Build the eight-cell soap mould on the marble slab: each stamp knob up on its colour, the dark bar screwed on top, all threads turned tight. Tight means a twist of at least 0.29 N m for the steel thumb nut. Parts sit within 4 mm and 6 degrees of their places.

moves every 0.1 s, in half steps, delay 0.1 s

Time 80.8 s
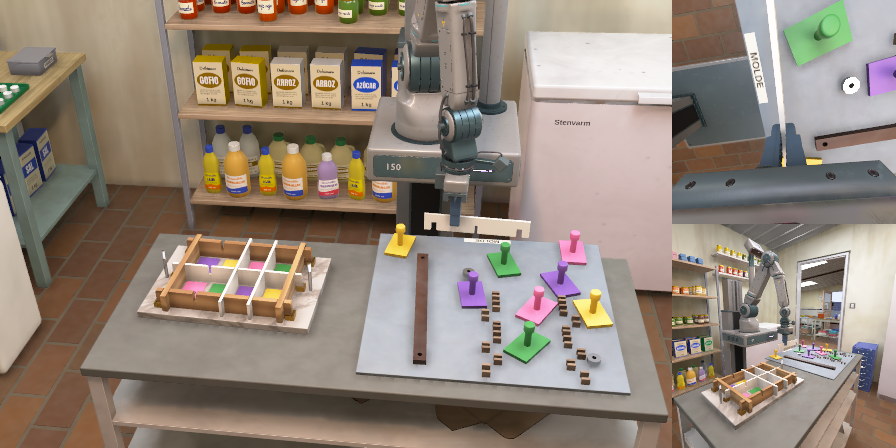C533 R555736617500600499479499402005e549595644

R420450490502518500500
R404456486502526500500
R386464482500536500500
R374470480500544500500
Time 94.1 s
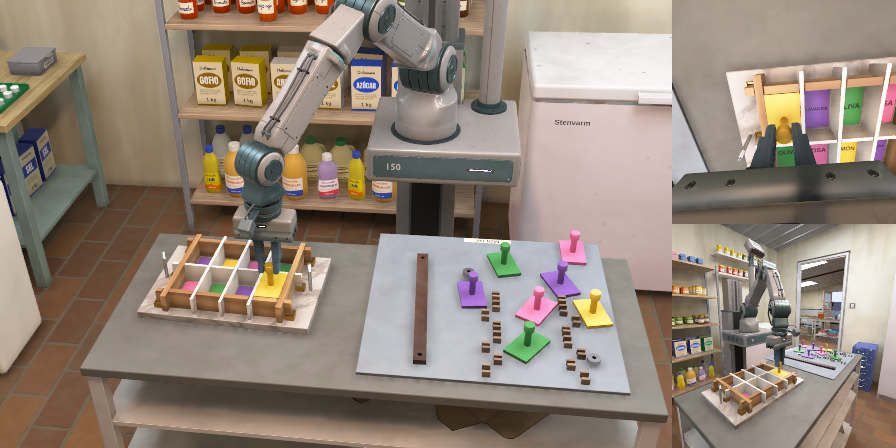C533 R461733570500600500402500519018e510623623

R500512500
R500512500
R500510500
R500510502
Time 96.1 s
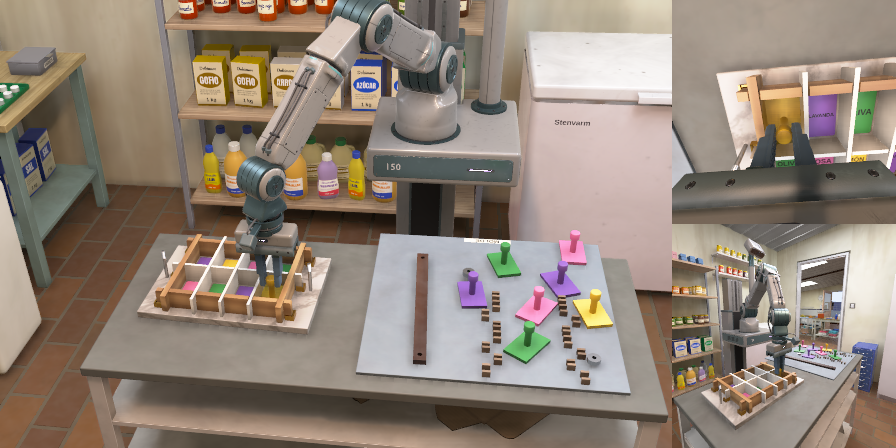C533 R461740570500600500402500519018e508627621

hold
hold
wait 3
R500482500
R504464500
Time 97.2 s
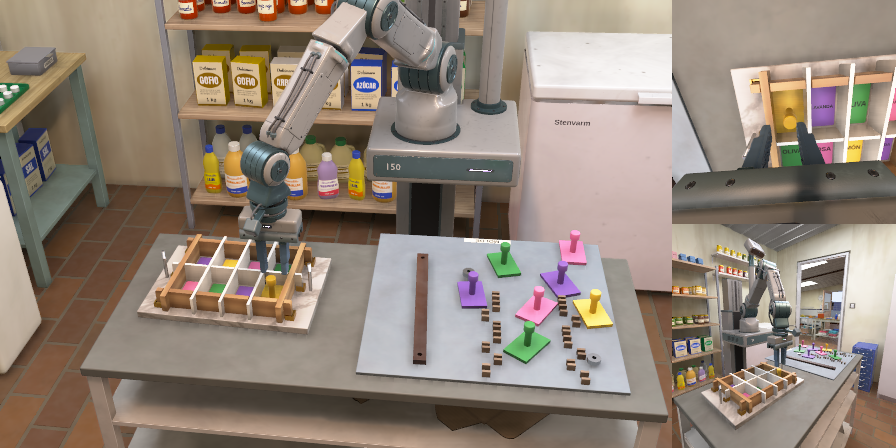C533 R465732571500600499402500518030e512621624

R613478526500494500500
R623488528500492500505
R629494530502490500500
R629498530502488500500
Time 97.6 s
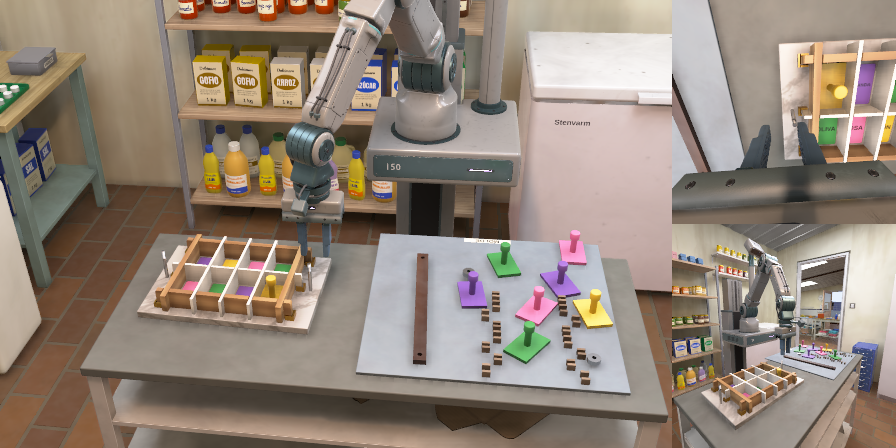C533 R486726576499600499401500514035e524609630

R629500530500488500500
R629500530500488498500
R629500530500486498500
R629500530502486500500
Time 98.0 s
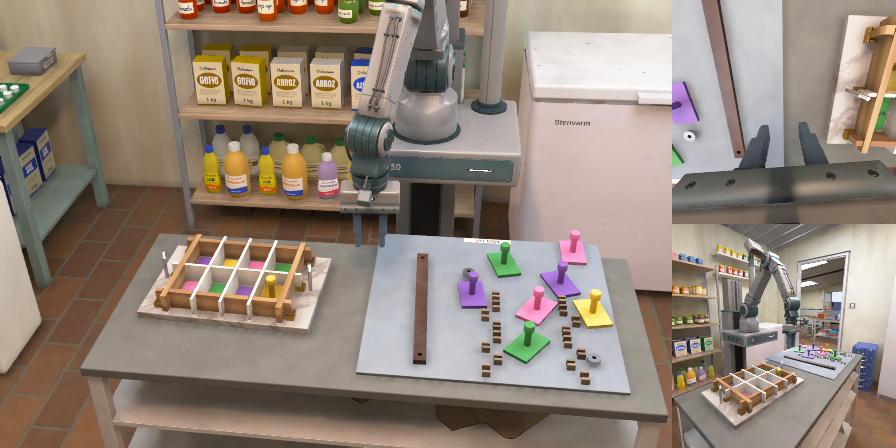C533 R513726582500600499400500506035e537601636

R629500530502488500500
R629500530500488498500
R629500530500488498500
R627500530500488500500
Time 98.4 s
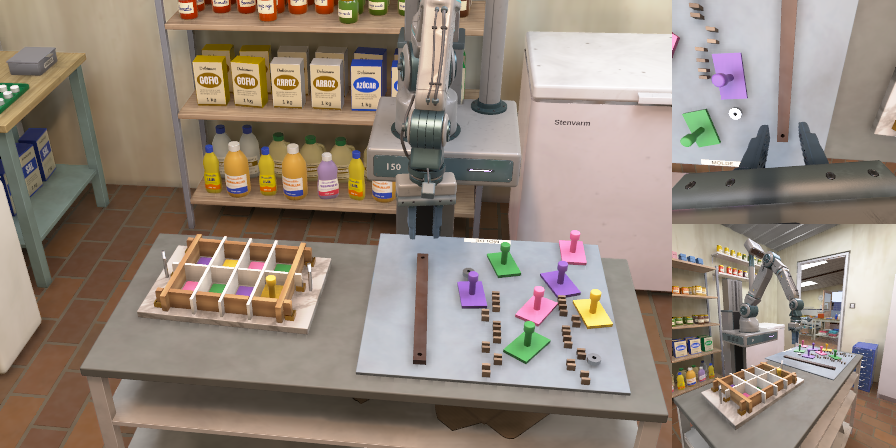C533 R540726588500600499400500496035e549597641

R627506530500490500500
R623512528500492500500e564502513
R609522526500494500500
R588530520
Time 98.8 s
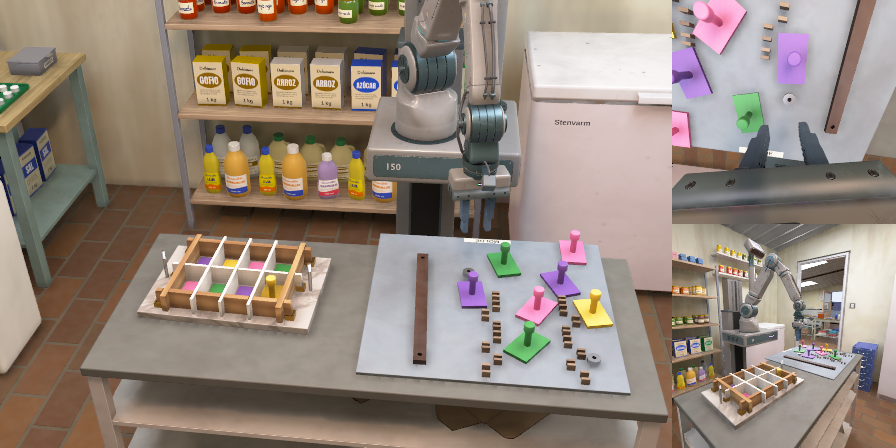C533 R566727595500600499401500489035e562596645

R556534513500498498500
R530532505
R512520504
hold
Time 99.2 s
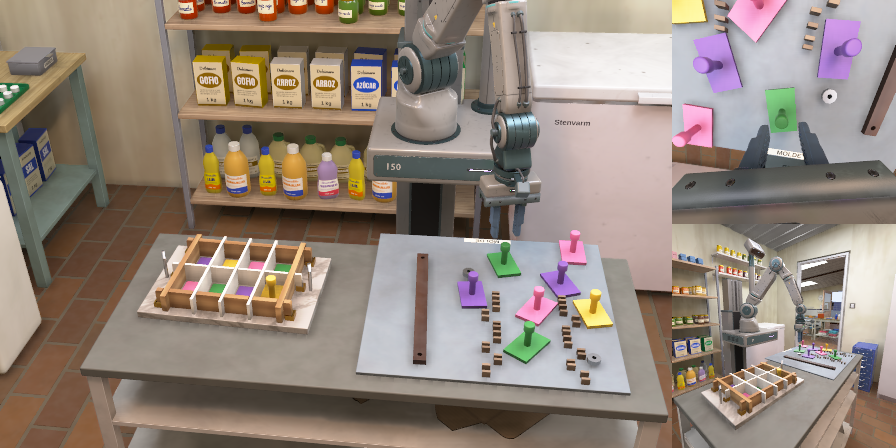C533 R580734598500600499401500487035e570600642

R498500500
hold
R498504498
R500518500
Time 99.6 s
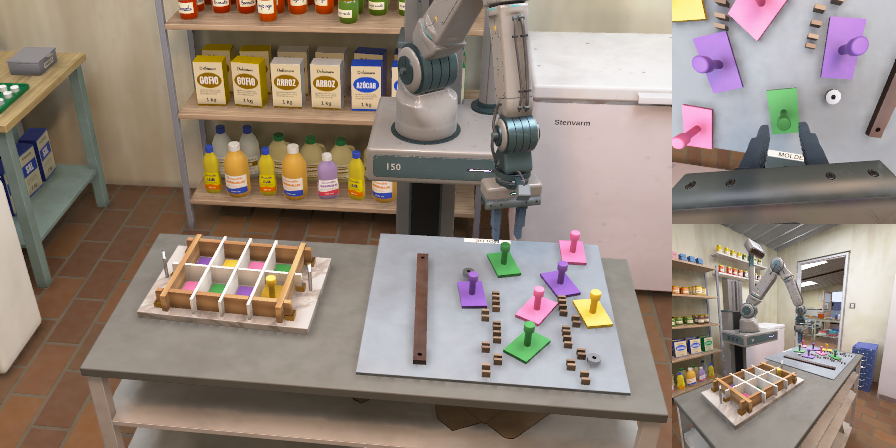C533 R580735598500600499401500487035e570600642

R500534500
R500540500
R500532500
R500518500
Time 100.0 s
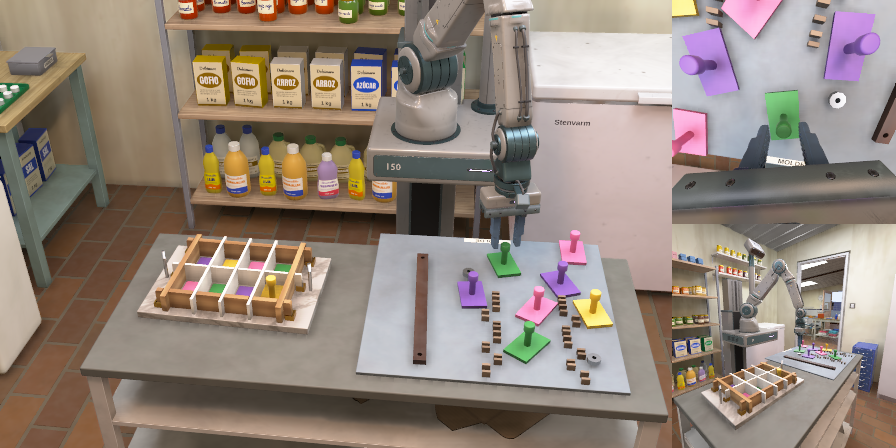C533 R580741598500600499401500487035e571604637

hold
hold
R498500500500500500465
hold
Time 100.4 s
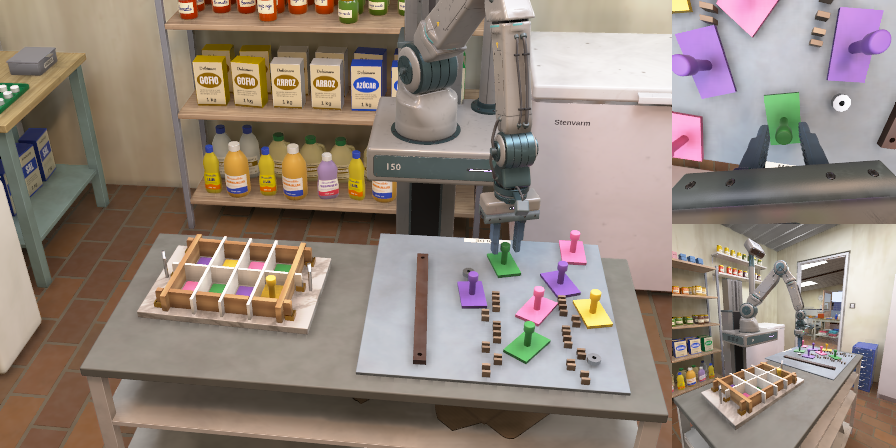C533 R580743598500600499401500487035e571605636

R500500500
hold
hold
hold
R500484500
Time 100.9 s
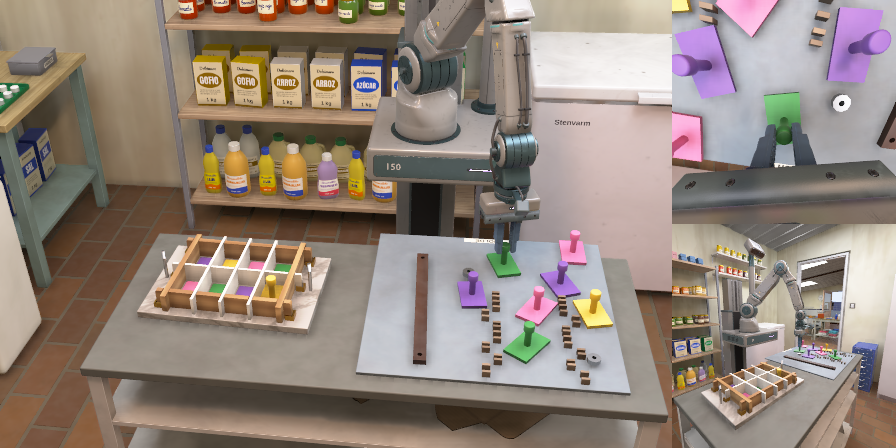C533 R580743598500600499401500487018e571605636

R498464500
R492444500
R482436500
R464434499
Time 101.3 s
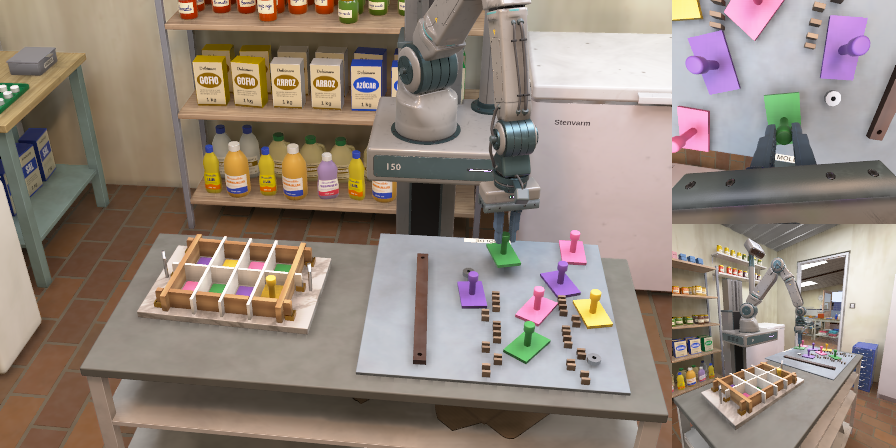C533 R579735598500600499401500487018e570601640

R444438497500502500500
R424446495500504500500
R410456494500506500500
R392464494502508500500
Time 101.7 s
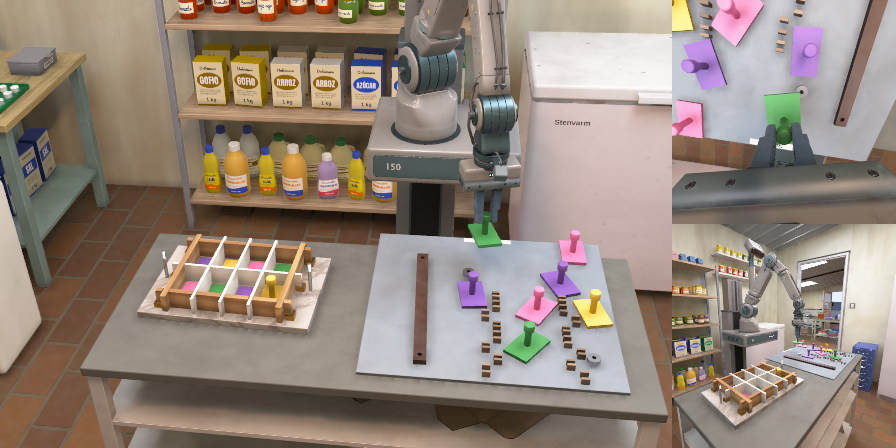C533 R566723597501600499401500489018e561594649

R378472494502510502500
R372480494500512502500
R370486492500514500500
R368492493500514500500
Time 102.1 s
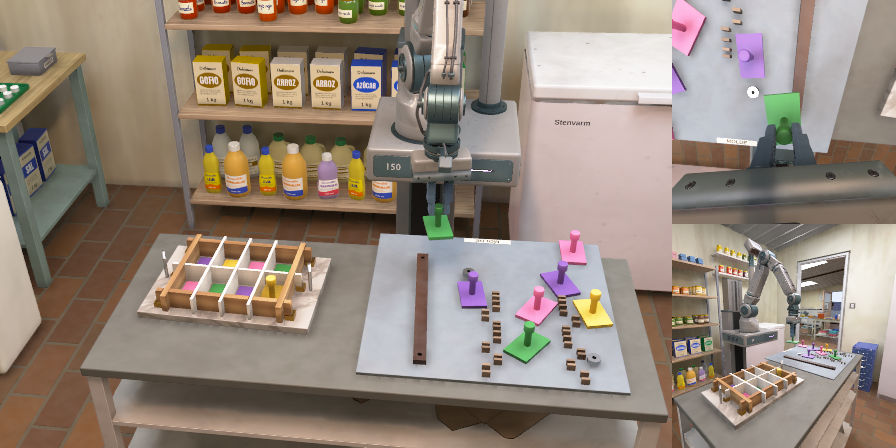C533 R541717596500600499400500496018e551591652

R366496493500514500500
R368498495500514502500
R368500495500514502500e457516473
R368502493500514500500e453522469
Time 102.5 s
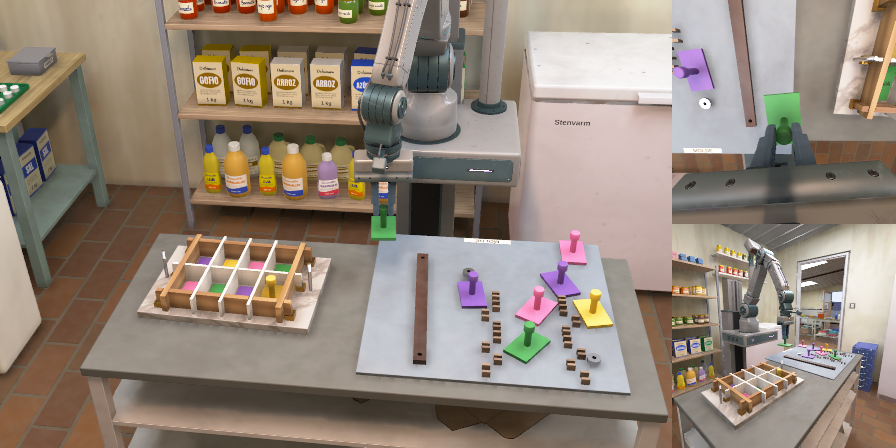C533 R513717594500600500400500507018e541593649

R368504493500512500500
R366508493498512502500
R370510492498512502500
R380516494500508500500
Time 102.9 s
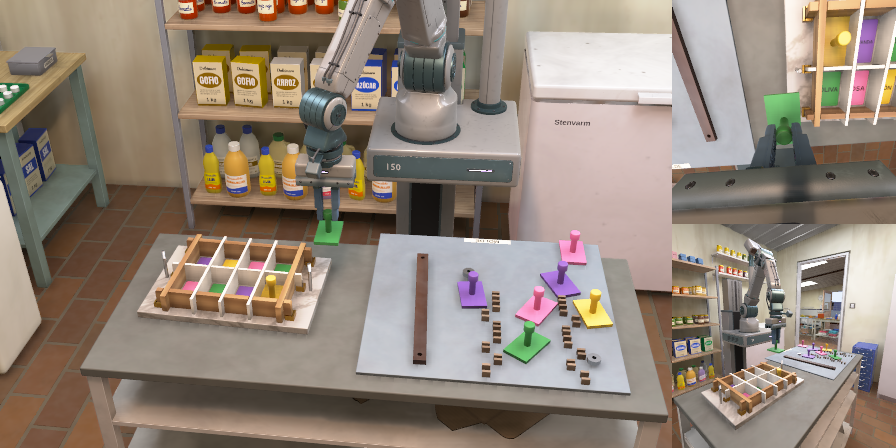C533 R486718593500600499401500516018e530598642

R394522496500506500500
R422530495
R452534497
R480538498
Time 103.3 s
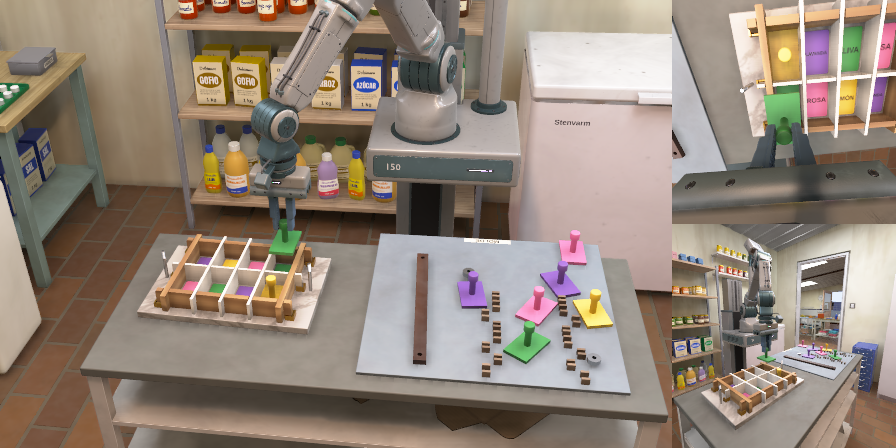C533 R466723592500600499402500519018e517606637

R496536500
R502522500
R500508500
R500500500
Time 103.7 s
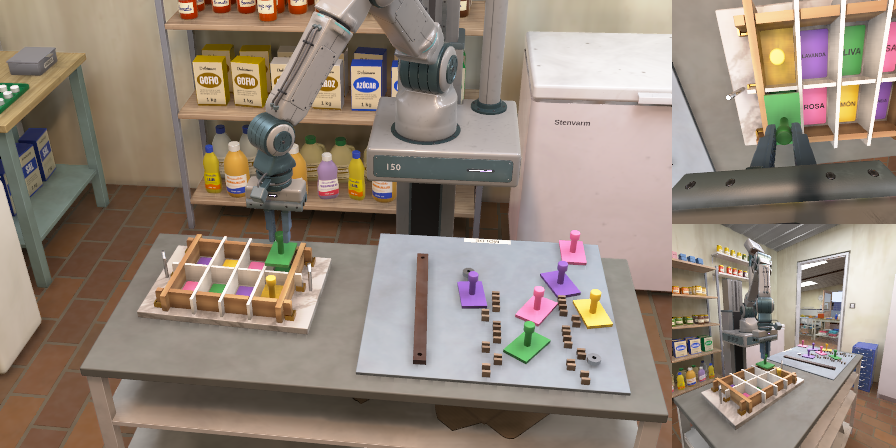C533 R465729592500600499402500519018e514610634

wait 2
R500502500
R500504500
R500506500
R500506500
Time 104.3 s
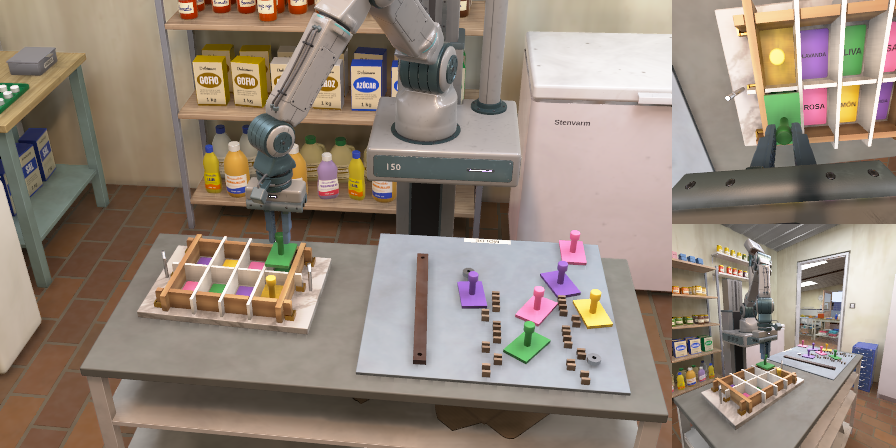C533 R465730592500600499402500519018e514610633

R500508500
R500510500
R500512500
R500512500
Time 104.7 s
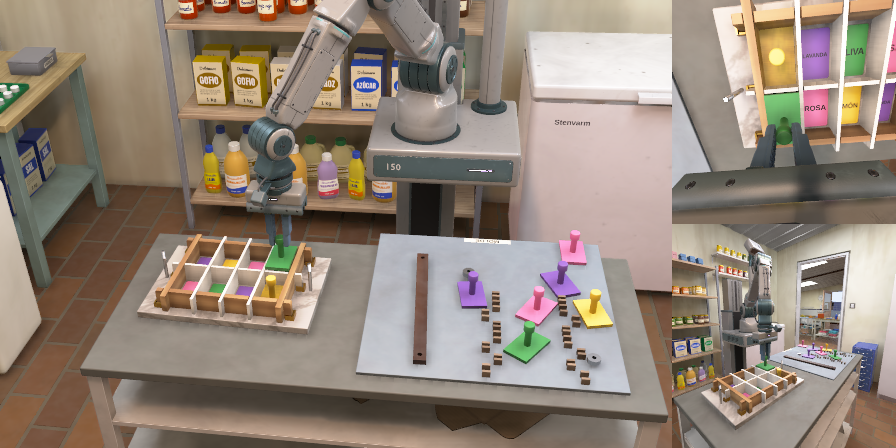C533 R465731592500600499402500519018e513611633

R500510500
R500510500
R500510500
R500512500
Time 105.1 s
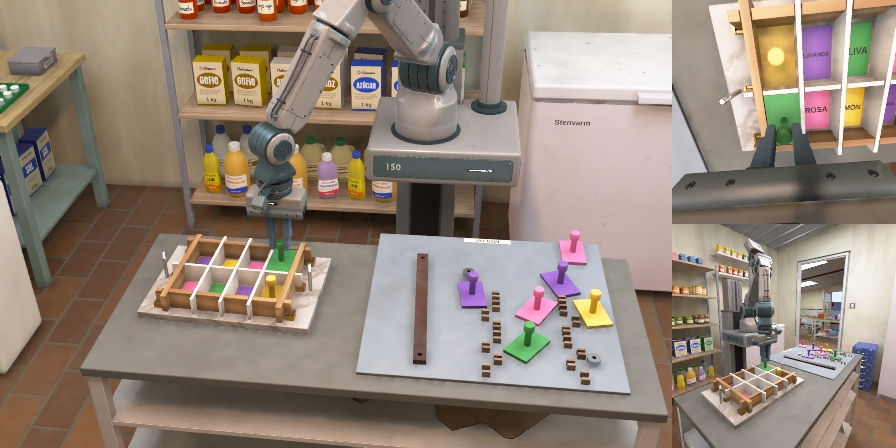C533 R464734592500600499402500519018e512613632

R500510500
R502510500
R502510500
R500512500
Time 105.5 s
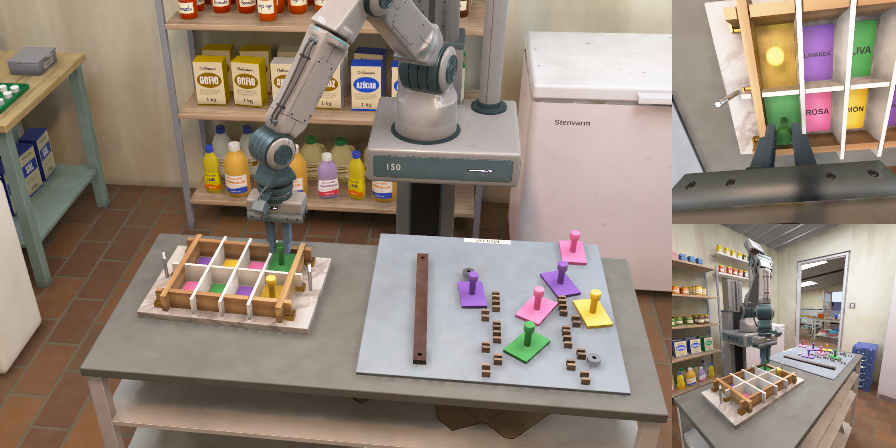C533 R464736592500600499402500519018e511614631

R500512500
R500510500
R500510500
R500510500
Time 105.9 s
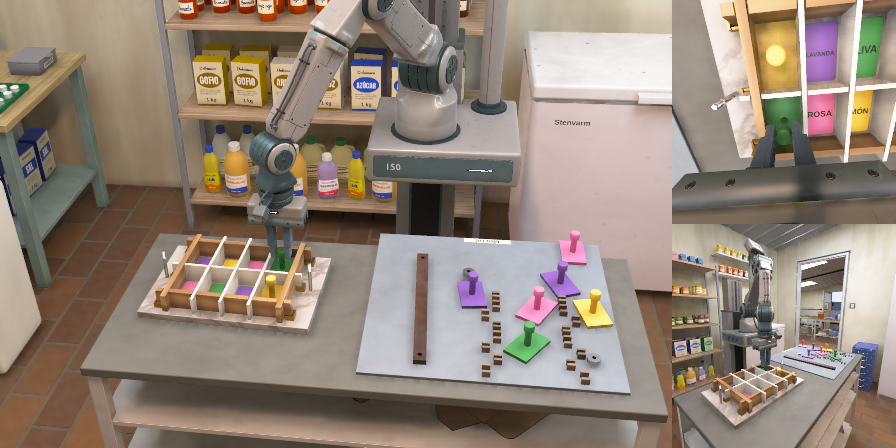C533 R465739592500600499402500519018e511615630

R500512500
R500510500
hold
R500504500
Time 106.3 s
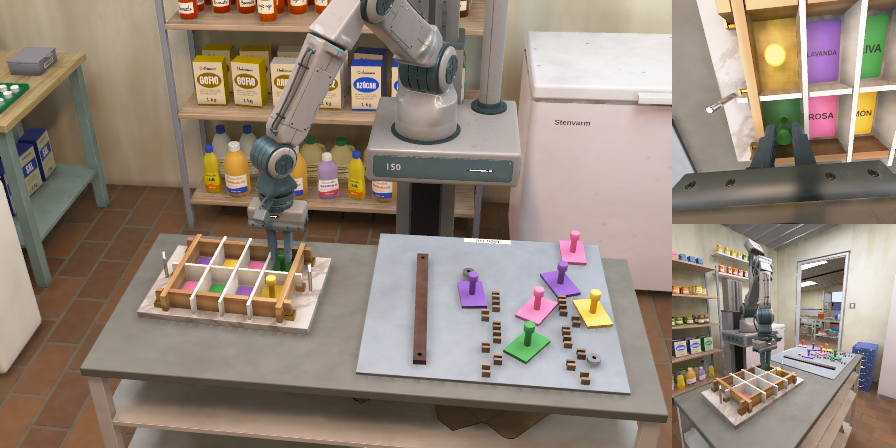C533 R465741592500600499402500519018e510616629

hold
hold
R500500500
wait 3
R500500500500500500512
hold
hold
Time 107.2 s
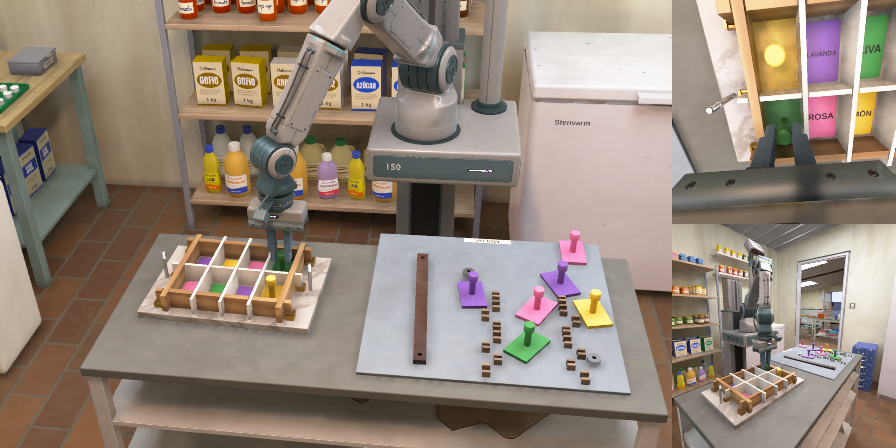C533 R465741591500600499402500519024e510616629

hold
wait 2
R500482500
R504464500
R520448498
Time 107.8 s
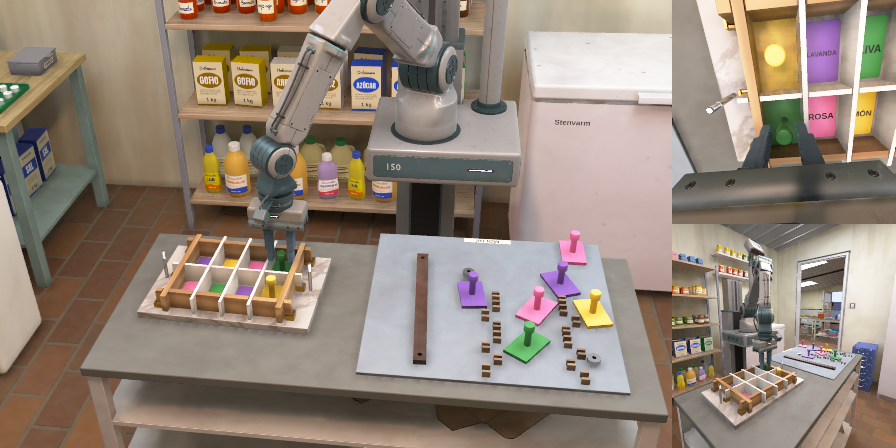C533 R464740591500600499402500519030e510616630

R542446493
R570456487500498500500
R594470480
R612486476500494500500
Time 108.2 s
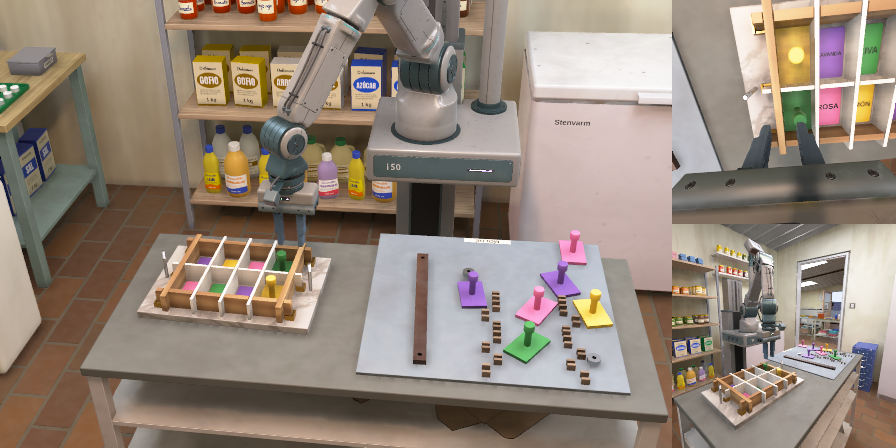C533 R473729590500600499402500519030e518608633

R624494476500492500505
R630500476502492500500
R630502474500492500500
R628504474500492498500
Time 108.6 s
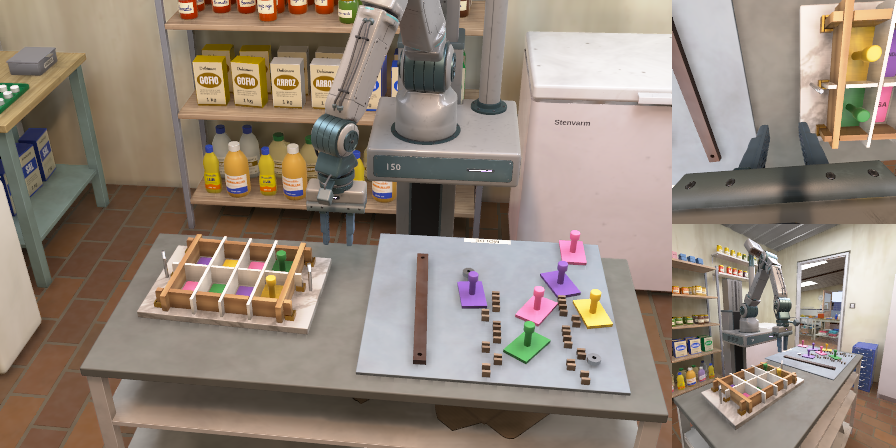C533 R497728585499600499401499514035e531604634

R628502474500492498500
R628502474500492500500
R630502474500490500500
R628504476500492500500e570506495
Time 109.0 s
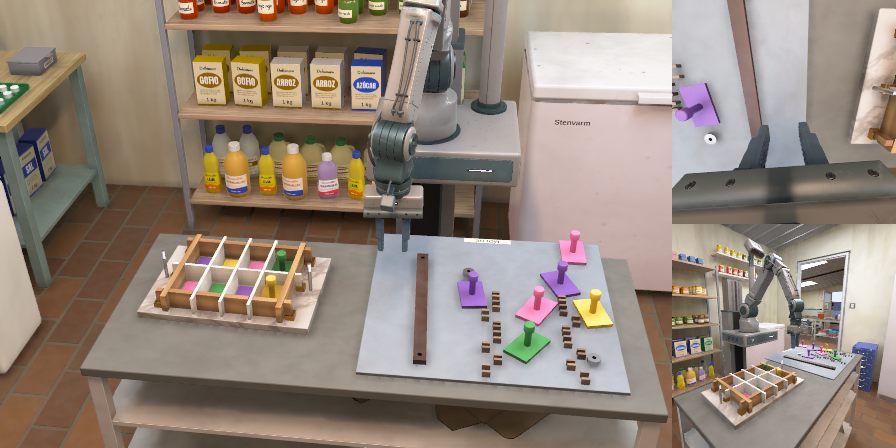C533 R524728580500600499400500509035e544603634

R626506476500494498500
R616514476500494500500
R598520480
R568526487
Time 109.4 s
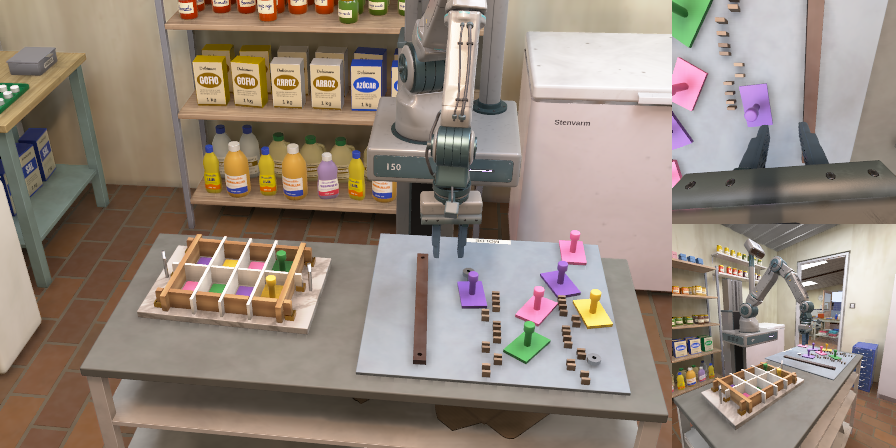C533 R550730575500600499400500503035e558605632

R538528493500498498500
R514518496
hold
R500500500
